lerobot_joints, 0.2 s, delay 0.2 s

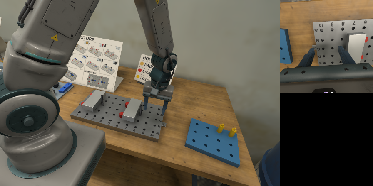R joints 40 28 0 125 1 27 -42, 371 -257 122, 1 0 -100, -2 100 0, 66. Torso joints 591. Base. Camera -131 -283 552, 80 15 -58, 25 -96 9
{"j1.pos": 40.2, "j2.pos": 27.7, "j3.pos": 0.4, "j4.pos": 125.4, "j5.pos": 0.9, "j6.pos": 26.6, "j7.pos": -42.0, "grip.pos": 60, "t1.pos": 591.0, "forward.pos": 0.0, "left.pos": 0.0, "turn_left.pos": 0.0}

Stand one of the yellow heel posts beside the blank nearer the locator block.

{"j1.pos": 48.7, "j2.pos": 32.0, "j3.pos": -1.1, "j4.pos": 112.6, "j5.pos": 1.5, "j6.pos": 34.9, "j7.pos": -53.4, "grip.pos": 60, "t1.pos": 591.1, "forward.pos": 0.0, "left.pos": 0.0, "turn_left.pos": 0.0}
